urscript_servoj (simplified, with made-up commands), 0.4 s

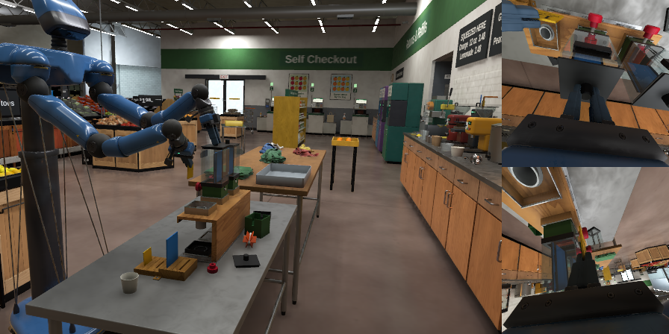R joints 0 49 61 49 -105 -73, 686 -51 363, -2 73 -69, -100 1 3, 2. L joints -14 63 61 -5 -104 12, 764 62 447, 35 0 -94, 1 100 0, 20. Torso joints 702. Base. Camera 1324 -1489 634, -25 95 -18, 97 26 3
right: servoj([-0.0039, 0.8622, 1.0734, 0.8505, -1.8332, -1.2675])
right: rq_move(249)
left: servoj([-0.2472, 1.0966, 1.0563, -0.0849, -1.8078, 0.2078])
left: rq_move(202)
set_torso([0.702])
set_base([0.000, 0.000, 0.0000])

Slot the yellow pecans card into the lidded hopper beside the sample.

right: rq_move(255)
left: servoj([-0.2470, 1.0797, 1.0584, -0.0846, -1.7935, 0.2086])
left: rq_move(164)
set_base([0.000, 0.000, 0.0003])
